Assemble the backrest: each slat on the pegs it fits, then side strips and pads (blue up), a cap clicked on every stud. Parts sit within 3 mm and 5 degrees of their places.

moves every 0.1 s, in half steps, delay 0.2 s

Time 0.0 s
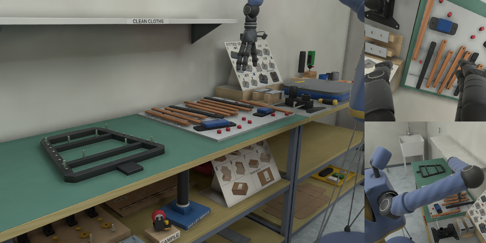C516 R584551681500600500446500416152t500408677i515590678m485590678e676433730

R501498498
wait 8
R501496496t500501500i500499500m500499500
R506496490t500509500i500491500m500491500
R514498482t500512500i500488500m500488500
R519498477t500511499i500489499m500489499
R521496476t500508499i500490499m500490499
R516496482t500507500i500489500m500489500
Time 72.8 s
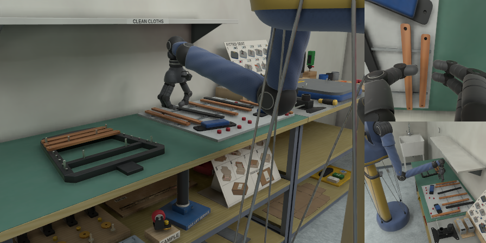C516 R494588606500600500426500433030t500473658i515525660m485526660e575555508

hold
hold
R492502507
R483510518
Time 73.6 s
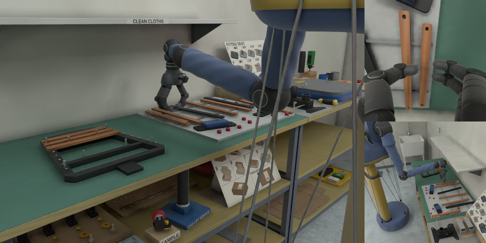C516 R489592611500600499426499433030t500473658i515525660m485526660e571554511

R475522526
R487522514
R496520505
R501514498
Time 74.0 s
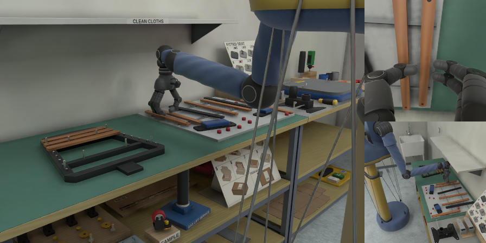C516 R482599619501600500426500433030t500473658i515525660m485526660e564552518

R502506496
hold
hold
hold
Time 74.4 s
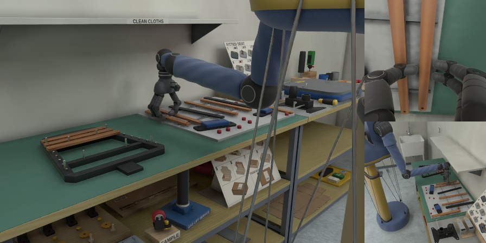C516 R482602619500600500426500433030t500473658i515525660m485526660e563552517

Rt500504500i500495500m500495500
hold
Rt500504500i500495500m500495500
Rt500503500i500495500m500495500
Rt500503500i500495500m500495500
Rt500503500i500495500m500495500
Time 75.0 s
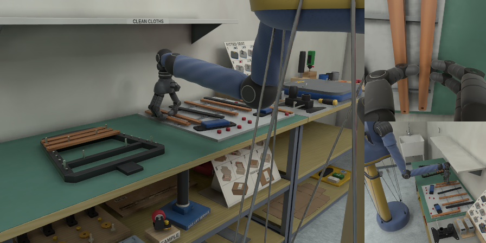C516 R482602619500600500426500433022t500477658i515521660m485521660e563552517

Rt500500499i500499499m500500499
Rt500502498i500498498m500499499
Rt500504497i500498498m500498498
hold
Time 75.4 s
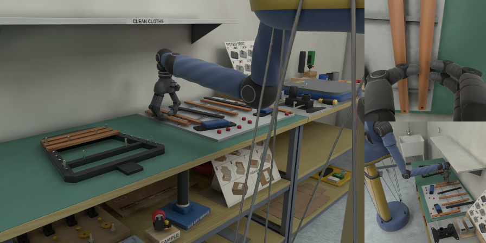C516 R482602619500600500426500433018t500477659i515518661m485518660e563552517

R501496498t500505498i500496499m500497499
R501494498
hold
Rm500496499
hold
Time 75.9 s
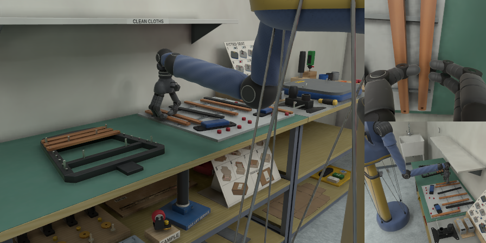C516 R482602619500600500426500433018t500477659i515518660m485519660e563552517

hold
R501478498
R500460496
R491448485500506500500
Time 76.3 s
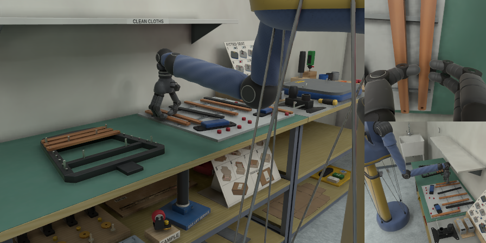C516 R482602619500600500426500433018t500477659i515518661m485518660e563552517

R482444472500514500500
R468456454500524500500
R458476439498532499500
R451490429498534499500
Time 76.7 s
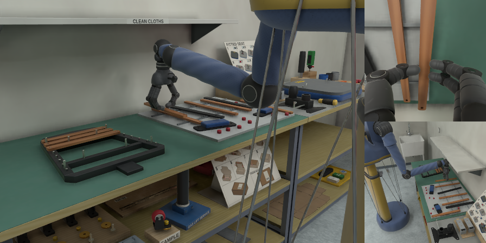C516 R479591615500600501421501438018t500477659i515518661m485518660e564552519

R449496428499536502500e498500499
R449498428499538502500
R451498429499538502500
R451496429499536502500
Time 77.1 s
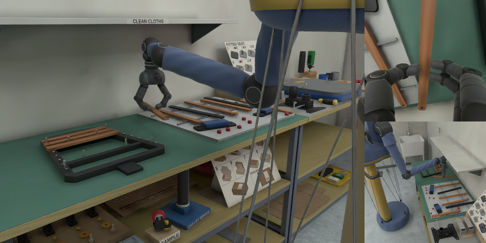C516 R468589600500600501408501462018t500477659i515518661m485518660e565552519

R449496428498536499500
R449496428498536499500
R449496428499536502500
R449496428499536502500
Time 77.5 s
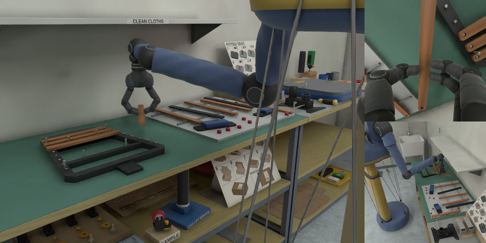C516 R457589584501600501401501490018t500477659i515518661m485518660e564552520

R449496428499538502500
R449496428497538501500
R450496426497536501500e465492504
R449496428499536502500
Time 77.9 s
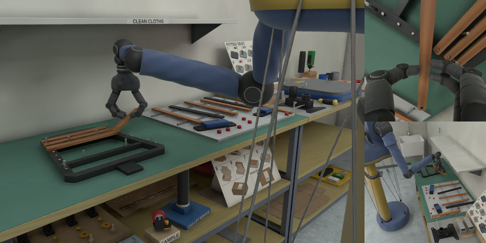C516 R445590569501600501402501519018t500477659i515518661m485518660e561551521

R449496428499536502500
R449496428498536499500
R451496429500536500500
R454496433499534502500
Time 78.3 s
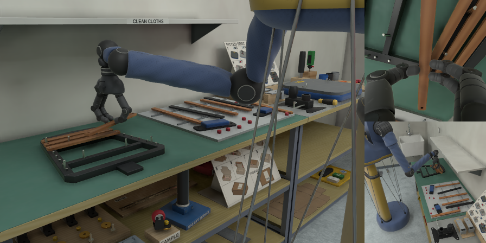C516 R434590553500600500411500545018t500477659i515518661m485518660e554549522

R456498438499532502500
R463500448499526502500
R471504458499520502500
R483510470498514499500
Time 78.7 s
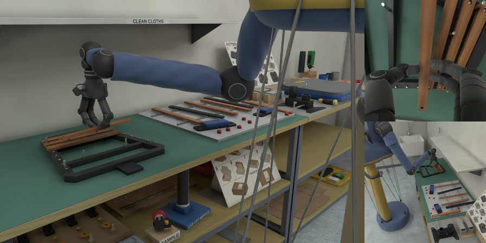C516 R423590539501600500425500567018t500477659i515518661m485518660e545547521

R490510482500508500500
R497506492499504502500
hold
hold
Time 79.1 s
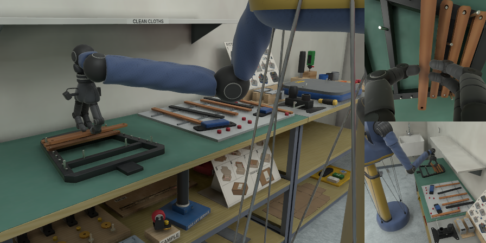C516 R420593534501600500432501573018t500477659i515518661m485518660e541546519

hold
hold
R501508498
R501518498
R502520496
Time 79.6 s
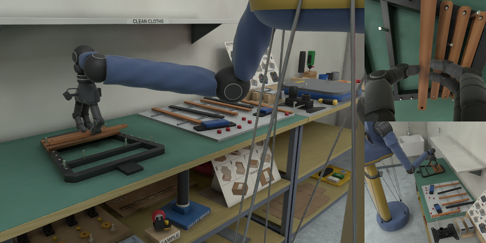C516 R420593534500600499432501574018t500477659i515518661m485518660e541547517

R501518498
R501516498
R502512496
R502510496
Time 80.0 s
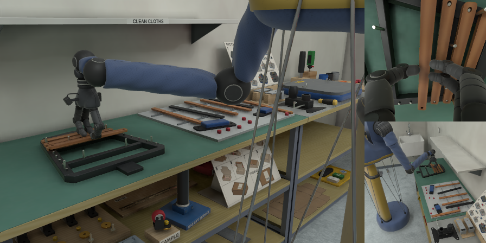C516 R419597534500600499432501573018t500477659i515518661m485518660e541548514

R503510499
hold
hold
hold
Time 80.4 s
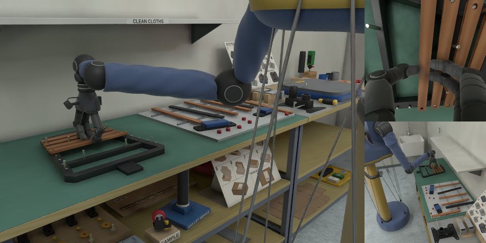C516 R420601534500600499432501573018t500477659i515518661m485518660e541548511

Rt500503499i500497499m500497499
Rt500501500i500499500m500499500
Rt500499500i500501500m500501500
Rt500498500i500503500m500503500
Rt500496500i500504500m500504500
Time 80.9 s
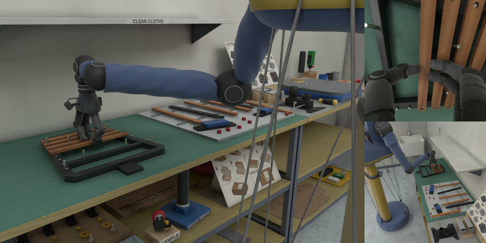C516 R420601534500600499432501573018t500477659i515518661m485518660e541548511

Rt500495500i500505500m500505500
R501498498t500497500i500507500m500507500
Ri500507500m500507500
Ri500507500m500507500
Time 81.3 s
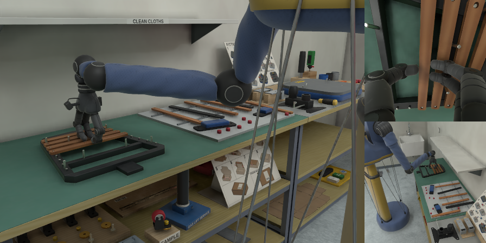C516 R420601534500600499432501573025t500474659i515521660m485521660e541548511

hold
R501496498t500501500
R501482498m500502501
R504466500501498498500i500500501m500499501e495492531
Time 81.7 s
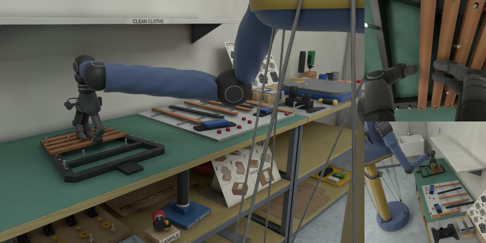C516 R420601534500600499432500573032t500472659i515527659m485527659e541548511

R516450508500496500500i500498500m500497500e506492545
R534444518500492500500i500497500m500497500e524496544
R557458533500488500500e547502537
R577478544500484500500e563508527
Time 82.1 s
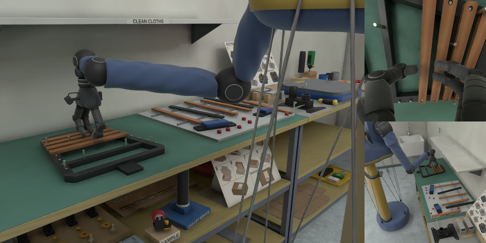C516 R422593536500600500431500572032t500473659i515528660m485527660e544547520

R587490551498480499500
R592496553499480497500
R591498555501480498500
R591498555503480499500
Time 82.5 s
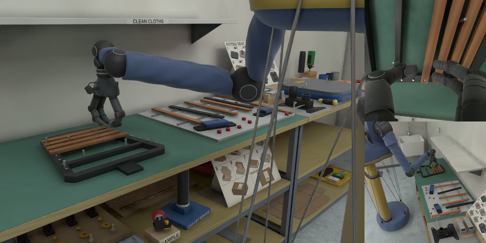C516 R436589544500600500423500564030t500473659i515526660m485526660e556549524

R590500553500480500500
R589500554501480498500e567506498
R589498554501480498500e565502502
R591496555501480498500
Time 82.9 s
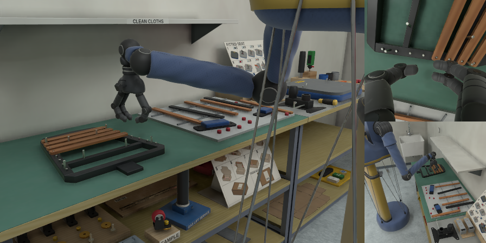C516 R456589557499600499414500551030t500473659i515526660m485526660e574551524

R592498553501480498500
R592498553503480499500
R589498554503480499500
R589498554501480498500e546502482
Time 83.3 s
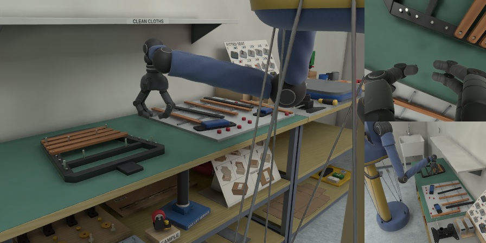C516 R477589570500600499407500537030t500473659i515526660m485526660e588552521

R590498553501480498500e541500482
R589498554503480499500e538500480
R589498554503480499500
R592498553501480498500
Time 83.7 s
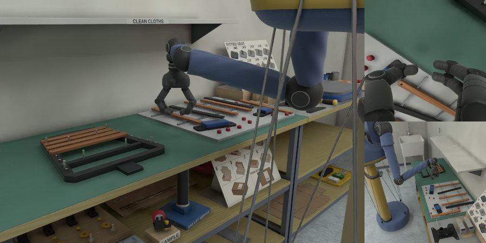C516 R497589582499600499402500522030t500473659i515526660m485526660e599553516

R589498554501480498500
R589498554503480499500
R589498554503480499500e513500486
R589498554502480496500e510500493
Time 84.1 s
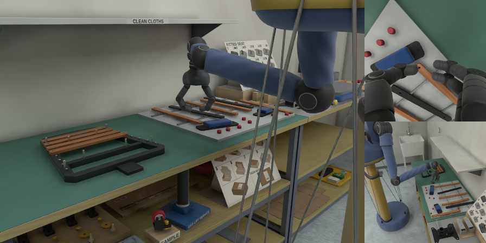C516 R517589595499600499400499506030t500473659i515526660m485526660e604553509

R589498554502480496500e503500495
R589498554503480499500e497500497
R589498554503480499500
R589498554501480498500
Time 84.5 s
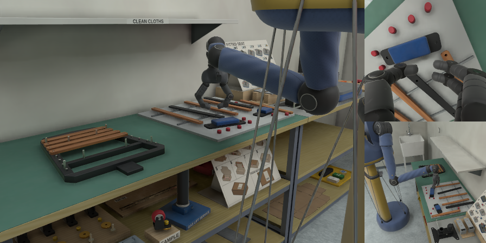C516 R537589607499600499400499490030t500473659i515526660m485526660e606554505

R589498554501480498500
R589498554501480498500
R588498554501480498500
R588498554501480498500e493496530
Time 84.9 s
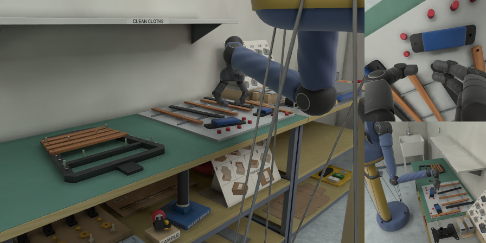C516 R557589620499600499403499475030t500473659i515526660m485526660e603554505

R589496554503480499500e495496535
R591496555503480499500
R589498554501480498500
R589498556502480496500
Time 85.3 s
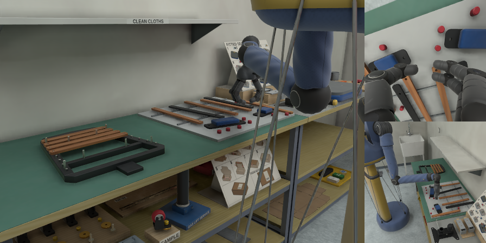C516 R577589632499600499408499460030t500473659i515526660m485526660e601554510

R589496556502480496500
R588498554501480498500
R582496551503480499500
R576498546503482499500
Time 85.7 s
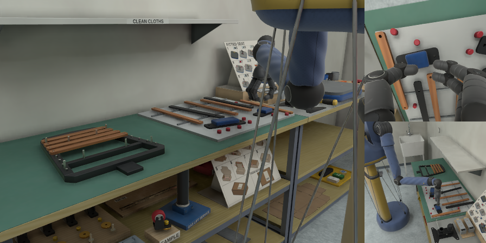C516 R597589645499600499416499446030t500473659i515526660m485526660e599552519

R563496540501486498500e494486546
R550498530501490498500e492486541
R534498522501492498500e493490530
R521498512503494499500
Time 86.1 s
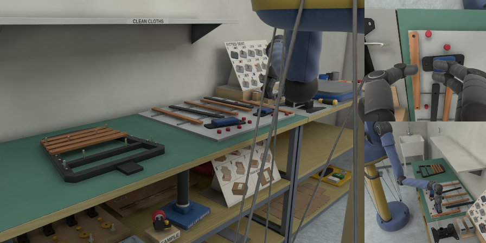C516 R614589655499600499424499435030t500473659i515526660m485526660e598549529

R511496505
hold
hold
hold
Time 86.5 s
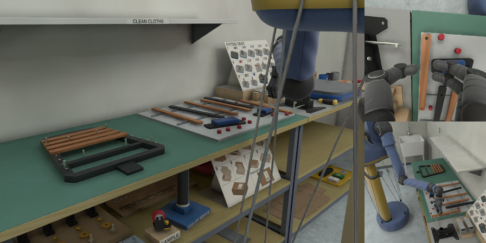C516 R620589659499600500427500432030t500473659i515526660m485526660e596548532

hold
hold
R492504507
R481510518
R468518531501500503500
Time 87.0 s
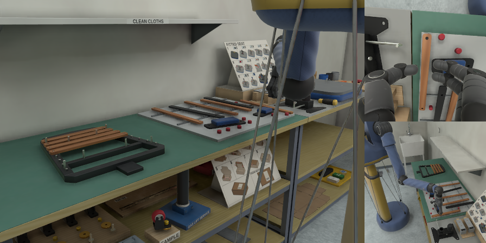C516 R620589659500600500427500432030t500473659i515526660m485526660e597548532

R458524542
R456528543
R462526540504500502500
R472524527
